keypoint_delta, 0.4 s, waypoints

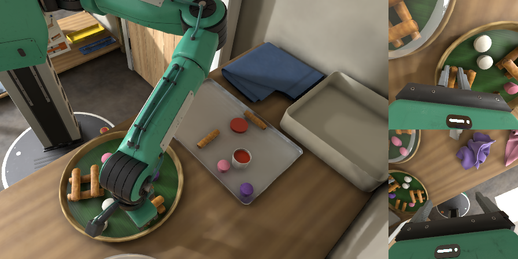R -444 423 163, 0 100 0, -92 0 -38, 110. L -94 656 232, -1 100 0, -68 -1 73, 21. Base. Camera 1475, 5 79 61, 100 -6 0

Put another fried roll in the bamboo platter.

R500500500 L501486501495501505503501496
